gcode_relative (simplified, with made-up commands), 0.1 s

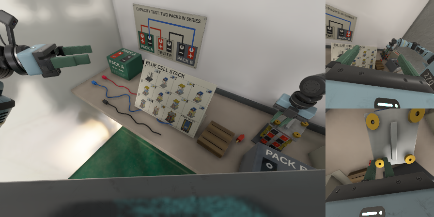R 424 -517 148, 1 0 -100, -76 -65 -1, 22. L 455 192 455, 32 -94 -7, -92 -33 23, 110. Base. Camera 97 -3 635, 66 -2 -75, -4 -100 0

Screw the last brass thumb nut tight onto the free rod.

T1 G91 G1 X0.1 Y0.0 Z0.0 A0.2 B0.5 C-11.7 S20.0
